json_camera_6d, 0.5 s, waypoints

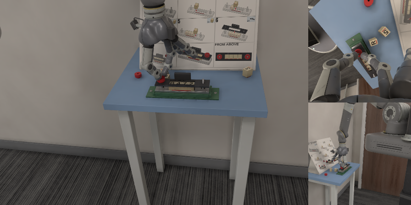R 22 -97 830, 11 81 57, 71 -47 52, 6, tips 0 -16 174, 30 126 156, 0 13 178, -30 126 156. Base. Camera 477, -11 -81 -57
{"arm": {"position": [0.022, -0.097, 0.830], "rotation": [-0.692, -0.350, 0.631, 0.713, -0.467, 0.523], "gripper": 0.006, "thumb": [0.000, -0.016, 0.174], "index": [0.030, 0.126, 0.156], "middle": [0.000, 0.013, 0.178], "ring": [-0.030, 0.126, 0.156]}, "base": [0.000, 0.000, 0.000]}

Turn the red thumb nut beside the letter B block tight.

{"arm": {"position": [0.020, -0.089, 0.832], "rotation": [0.315, -0.574, 0.756, 0.943, 0.101, -0.316], "gripper": 0.014, "thumb": [0.000, -0.026, 0.178], "index": [0.030, 0.126, 0.156], "middle": [0.000, 0.011, 0.177], "ring": [-0.030, 0.126, 0.155]}, "base": [0.000, 0.000, 0.000]}
